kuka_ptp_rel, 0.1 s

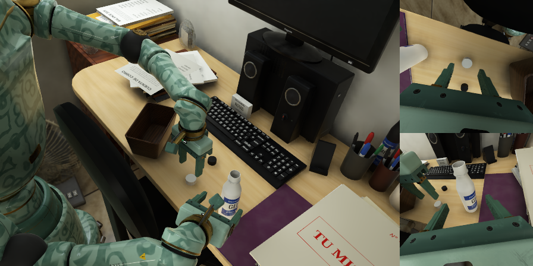R joints 51 16 -20 65 -122 77 -84, 665 -104 107, 37 82 -44, 91 -41 0, 86. L joints 85 9 -82 65 -139 105 70, 577 37 79, 2 -2 -100, -75 66 -3, 56. Torso joints 280. Camera 620 -566 769, -3 73 -68, 99 10 6

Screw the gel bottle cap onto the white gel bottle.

L: PTP_REL {A1 -0.07, A2 0.14, A3 0.02, A4 0.29, A5 -0.20, A6 0.05, A7 0.56}
L: GRIP(53.0)
